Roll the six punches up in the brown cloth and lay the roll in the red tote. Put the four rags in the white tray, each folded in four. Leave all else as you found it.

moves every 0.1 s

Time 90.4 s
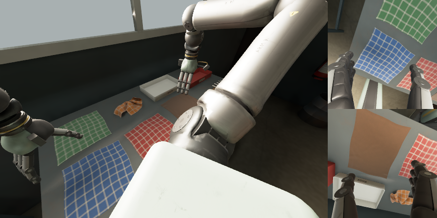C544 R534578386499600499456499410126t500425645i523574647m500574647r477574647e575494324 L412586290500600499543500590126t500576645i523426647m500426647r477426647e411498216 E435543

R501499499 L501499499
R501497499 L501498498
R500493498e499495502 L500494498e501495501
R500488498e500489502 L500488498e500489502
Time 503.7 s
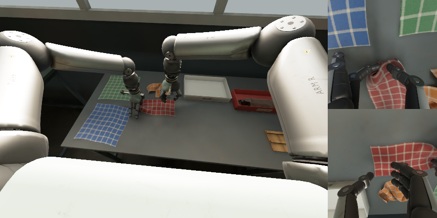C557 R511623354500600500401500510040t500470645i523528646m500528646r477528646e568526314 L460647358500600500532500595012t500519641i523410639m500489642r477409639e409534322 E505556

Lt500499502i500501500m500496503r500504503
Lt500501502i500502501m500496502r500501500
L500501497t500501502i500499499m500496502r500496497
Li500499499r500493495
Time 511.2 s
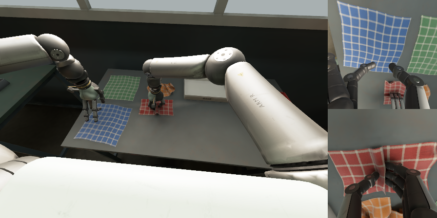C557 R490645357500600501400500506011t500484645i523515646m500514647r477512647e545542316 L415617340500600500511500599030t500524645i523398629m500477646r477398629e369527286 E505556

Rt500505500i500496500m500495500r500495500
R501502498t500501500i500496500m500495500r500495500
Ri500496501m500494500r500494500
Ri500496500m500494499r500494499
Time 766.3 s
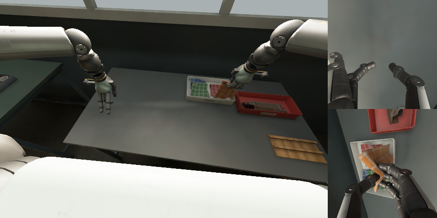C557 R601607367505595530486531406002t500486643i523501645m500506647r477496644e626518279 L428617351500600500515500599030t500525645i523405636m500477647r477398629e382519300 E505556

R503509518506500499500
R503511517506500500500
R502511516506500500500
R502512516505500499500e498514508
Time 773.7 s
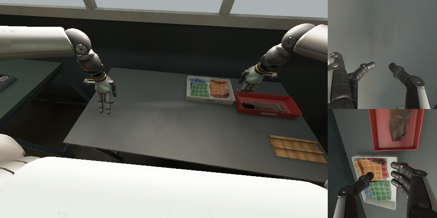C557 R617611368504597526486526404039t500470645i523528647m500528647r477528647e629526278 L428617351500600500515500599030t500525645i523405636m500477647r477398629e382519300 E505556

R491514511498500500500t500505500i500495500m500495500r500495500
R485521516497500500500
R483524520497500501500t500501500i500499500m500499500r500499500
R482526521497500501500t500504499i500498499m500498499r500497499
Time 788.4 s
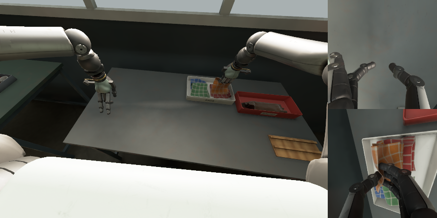C557 R604622393504595532486533407002t500490646i523501646m500510649r477504646e611533298 L428617351500600500515500599030t500525645i523405636m500477647r477398629e382519299 E505556

R499490490498500500500
R499490490498500500500
R499490490498500500500
R499490491498500500500
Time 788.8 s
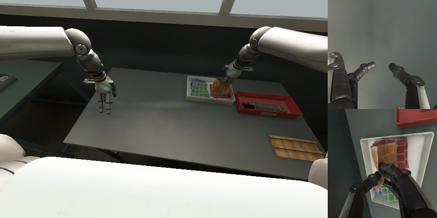C557 R603618389505595530486530406002t500490646i523501646m500510649r477504646e613530297 L428617351500600500515500599030t500525645i523405636m500477647r477398629e382519299 E505556

R499490491498500501500
R499490490498500501500
R499490490498500500500
R498490490498500500500
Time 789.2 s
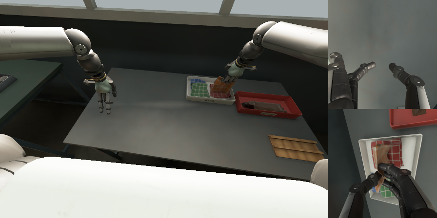C557 R603614386504596527486527405002t500490646i523501646m500510649r477504646e614528295 L428617351500600500515500599030t500525645i523405636m500477647r477398629e381519299 E505556

R498491490498500500500
R499491489497500500500
R499491490497500501500
R499491490
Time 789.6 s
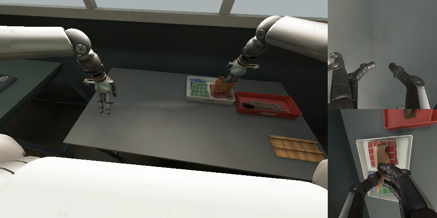C557 R602610382503597523486524404002t500490646i523501646m500510649r477504646e615525294 L428617351500600500515500599030t500525645i523405636m500477647r477398629e382519299 E505556

R499491490498500500500
R499491490498500500500
R498492491498500500500
R499495493
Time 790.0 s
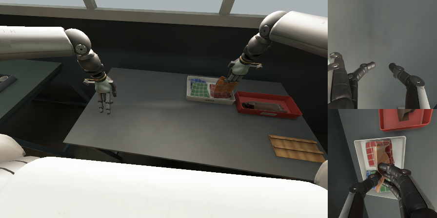C557 R601607378503598521486521403002t500490646i523501646m500510649r477504646e616523292 L428617351500600500515500599030t500525645i523405636m500477647r477398629e382519299 E505556

hold
hold
hold
hold
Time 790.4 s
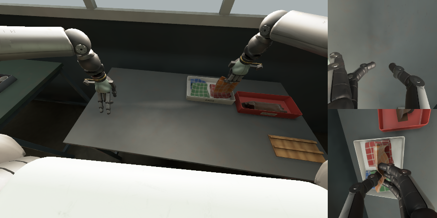C557 R601607378503598521486521403002t500490646i523501646m500510649r477504646e616523292 L428617351500600500515500599030t500525645i523405636m500477647r477398629e382519299 E505556

hold
hold
hold
hold
hold
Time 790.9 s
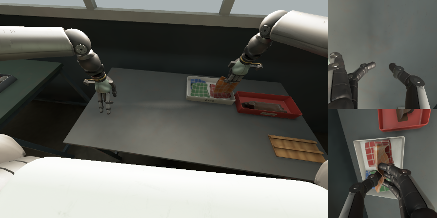C557 R601607378503598521486521403002t500490646i523501646m500510649r477504646e616523292 L428617351500600500515500599030t500525645i523405636m500477647r477398629e382519299 E505556

R499497490499500500500
R498494482
R498492477499500501500
R498493475498500501500
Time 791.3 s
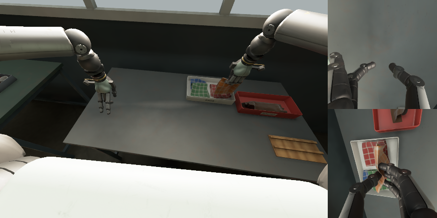C557 R601605372503598520486520403002t500490646i523501646m500510649r477504646e620522288 L428617351500600500515500599030t500525645i523405636m500477647r477398629e382519299 E505556

R498495474
R497497475498500500500e508495489
R497499475497500501500
R496501475497500501500e506496491
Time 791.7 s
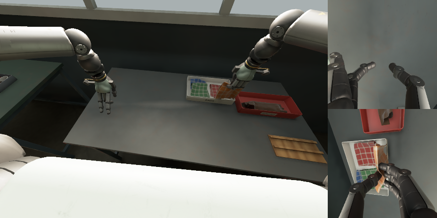C557 R599604361502599516485517402002t500490646i523501646m500510649r477504646e625520282 L428617351500600500515500599030t500525645i523405636m500477647r477398629e382519300 E505556

R497505476498500500500e505495491
R497509478e505497492
R498515484e506505495
R499518494501500500500
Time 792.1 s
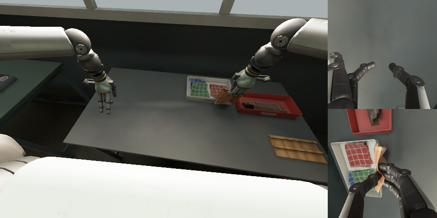C557 R598607353503599515486515402002t500490646i523501646m500510649r477504646e628520278 L428617351500600500515500599030t500525645i523405636m500477647r477398629e382518300 E505556

R501516506504500500500
R503511516507500499500
R503506522509500499500
R503504523509500499500
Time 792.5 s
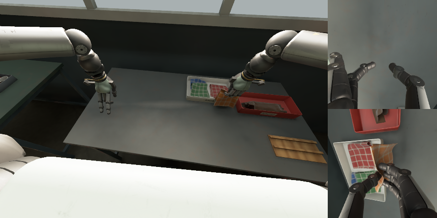C557 R599614359503597523486523404002t500490646i523501646m500510649r477504646e628524278 L428618351500600500515500599030t500525645i523405636m500477647r477398629e382519300 E505556

R503504522508500499500
R503506521507500499500
R503508521507500499500
R503510520507500499500
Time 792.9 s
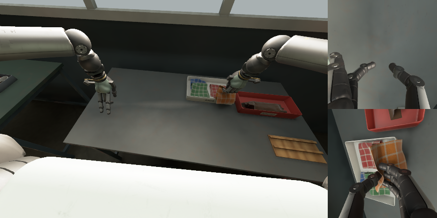C557 R601617369505594533486534407002t500490646i523501646m500510649r477504646e627527281 L428617351500600500515500599030t500525645i523405636m500477647r477398629e382519300 E505556

R503510520506500499500
R503510520506500499500
R502510520506500499500
R503512519506500499500
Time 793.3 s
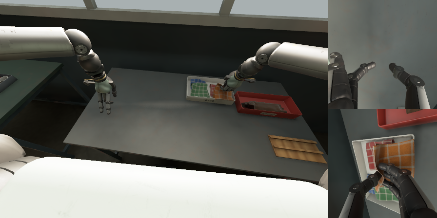C557 R602622379506591541487542410002t500490646i523501646m500510649r477504646e625530284 L428617351500600500515500599030t500525645i523405636m500477647r477398629e382519300 E505556

R503513519506500500500
R503513518505500500500
R502514518505500499500
R502514518505500499500
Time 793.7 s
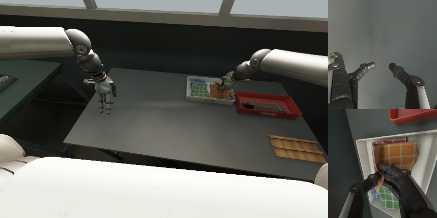C557 R603627386507588547487547413002t500490646i523501646m500510649r477504646e623535288 L428617351500600500515500599030t500525645i523405636m500477647r477398629e381519300 E505556

R503514518504500499500
R503514519504500500500
R502513519504500500500
R503513518503500499500
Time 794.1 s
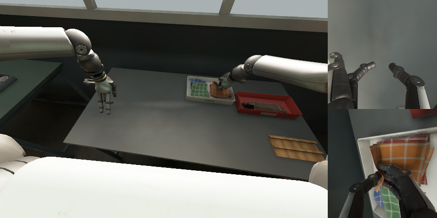C557 R605635396507585552487553416002t500490646i523501646m500510649r477504646e619541293 L428617351500600500515500599030t500525645i523405636m500477647r477398629e382519299 E505556

R502510517502500499500
R501508514
R501503508501500500500
hold
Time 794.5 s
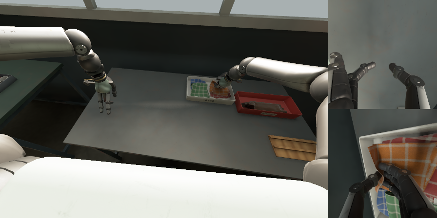C557 R605639402508584553488554417002t500490646i523501646m500510649r477504646e614544297 L428618351500600500515500599030t500525645i523405636m500477647r477398629e382519299 E505556

hold
hold
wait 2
Rt500514494
Rt500508496i500502499m500493496r500501500
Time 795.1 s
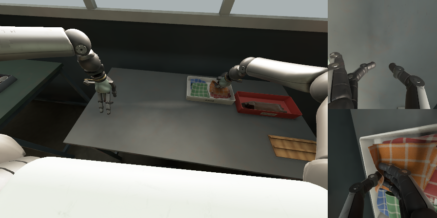C557 R606639402508584554488554417002t500490646i523501646m500510649r477504646e615544297 L428617351500600500515500599030t500525645i523405636m500477647r477398629e382519299 E505556

R500499499t500497498i500511500m500502497r500509500
Rt500490499i500517501m500508498r500514501
Rt500488499i500516500m500509498r500514500
Rt500490500i500511501r500509501
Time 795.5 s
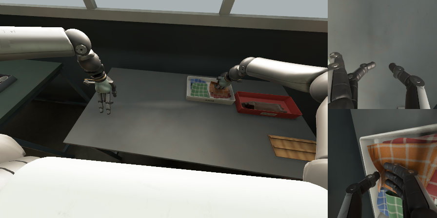C557 R606639403508584554488554417013t500484645i523514646m500515647r477515646e615544297 L428617351500600500515500599030t500525645i523405636m500477647r477398629e382519299 E505556

Rt500495500i500505500m500504500r500504500
R500499499
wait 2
R500499500
hold
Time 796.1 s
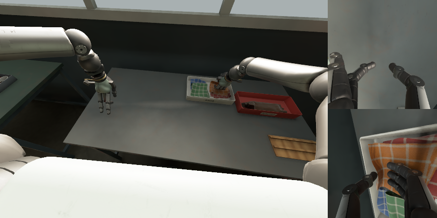C557 R606639403508584554488554417022t500479645i523519646m500519647r477519646e614544297 L428617351500600500515500599030t500525645i523405636m500477647r477398629e382519299 E505556

R500500500
R500500500
R500499500
R500499500
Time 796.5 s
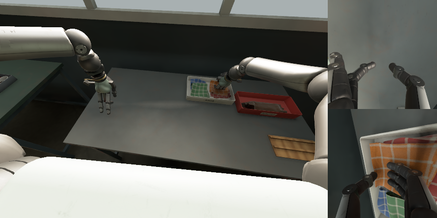C557 R606639403508584554488554417022t500479645i523519646m500519647r477519646e614545297 L428617351500600500515500599030t500525645i523405636m500477647r477398629e382519299 E505556

R500499500
R500499500
hold
hold
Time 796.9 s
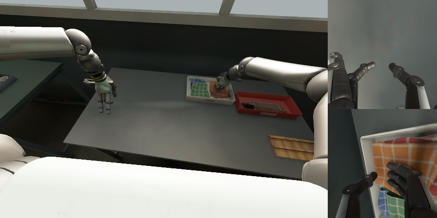C557 R606639404508584554488554417022t500479645i523519646m500519647r477519646e613545298 L428617351500600500515500599030t500525645i523405636m500477647r477398629e382519299 E505556

R501498501501500500500
R501497503
R501495503501500500500
R500494502502500500500
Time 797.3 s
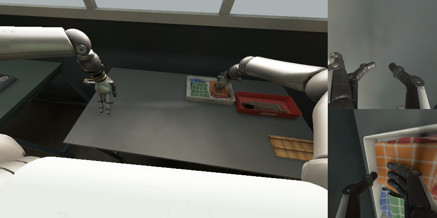C557 R606638405508584554488555417022t500479645i523519646m500519647r477519646e613545298 L428617351500600500515500599030t500525645i523405636m500477647r477398629e382519299 E505556

R500492501
R500491499
R500490499
R500490498499500500500
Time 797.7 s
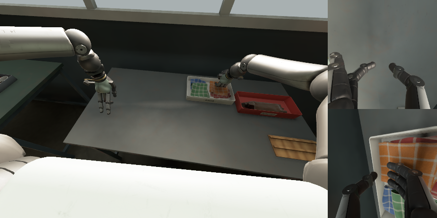C557 R606634406508583556488556418022t500479645i523519646m500519647r477519646e614543297 L428617351500600500515500599030t500525645i523405636m500477647r477398629e381519299 E505556

R500488496
R501486495498500500500
R503480492497500500500
R504475487495500501500
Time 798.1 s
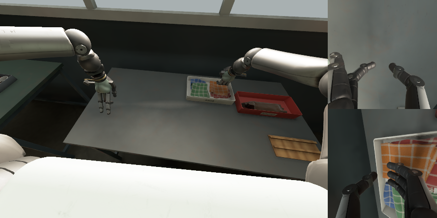C557 R607628403508585552488553416022t500479645i523519646m500519647r477519646e615540296 L428617351500600500515500599030t500525645i523405636m500477647r477398629e382519299 E505556

R506475481494500501500e504481495
R507481476494500501500
R508486473493500501500
R510489471493500501500
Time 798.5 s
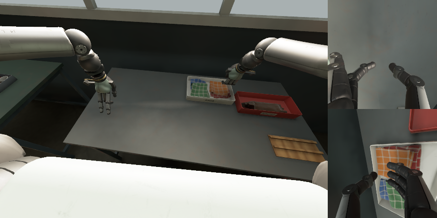C557 R610620393506589544487545411022t500479645i523519646m500519647r477519646e619532291 L428617351500600500515500599030t500525645i523405636m500477647r477398629e382519299 E505556

R510489471493500501500
R509489471493500501500
R509489471493500501500
R509489471493500501500
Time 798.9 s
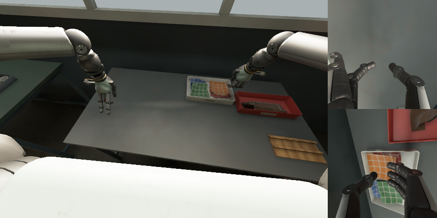C557 R614616380505593535486536408022t500479645i523519646m500519647r477519646e625528285 L428617351500600500515500599030t500525645i523405636m500477647r477398629e382519299 E505556

R509489471493500501500
R509490472493500501500
R508492476494500500500
R505493482496500500500
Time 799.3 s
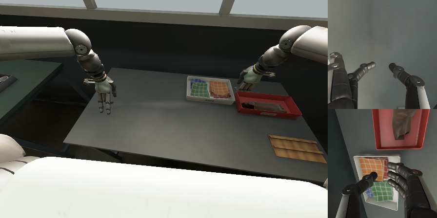C557 R617612369504596527486527405022t500479645i523519646m500519647r477519646e628526279 L428617351500600500515500599030t500525645i523405636m500477647r477398629e381519300 E505556

R503496490
hold
hold
hold
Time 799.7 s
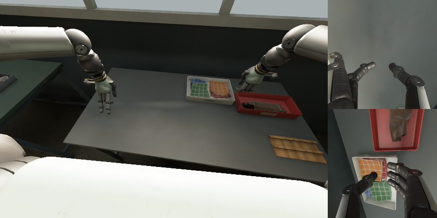C557 R618612368504596526486526405022t500479645i523519646m500519647r477519646e629525278 L428617351500600500515500599030t500525645i523405636m500477647r477398629e382519300 E505556

R496498491498500500500t500498500i500502500m500502500r500502500e498496501 L499497496t500502500m500498500
R493496483497500501500t500495500i500505500m500505500r500506500e501495496 L499495493t500506500m500495500
R491495479498500501500t500491500i500509500m500509500r500509500e504497493 L499494492t500509500m500491500
R491496477498500500500t500489500i500511500m500511500r500511500 L499494492t500511500m500489500
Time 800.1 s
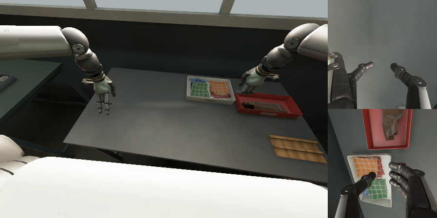C557 R615610361503597523486523404033t500474645i523525647m500525647r477525646e630524275 L428616349500600500515500599042t500530645i523405636m500471647r477398629e380518298 E505556

R491496477497500500500t500488500i500512500m500512500r500512500 L499494492t500512500m500488500
R491496478496500501500t500487500i500512500m500512500r500512500 L499494493t500513500m500488500
R490496478496500501500t500487500i500512500m500512500r500512500 L499494493t500513500m500488500
R490496478497500501500t500487500i500512500m500512500r500512500 L499494492t500513500m500488500
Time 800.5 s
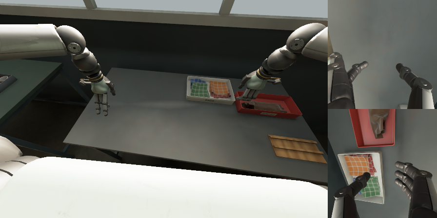C557 R611609352503598518485518403061t500460645i523539647m500539647r477539647e633523271 L427613346500600500515500599069t500544645i523405636m500457647r477398629e379518296 E505556

R491495477497500500500t500487500i500512500m500512500r500512500 L499494491t500513500m500488500
R491495477497500500500t500487500i500512500m500512500r500512500 L499494491t500513500m500488500
R491496477497500501500t500487500i500512500m500512500r500512500 L498494492t500513500m500488500e500495497
R491496477497500501500t500487500i500512500m500512500r500512500 L499494493t500513500m500488499
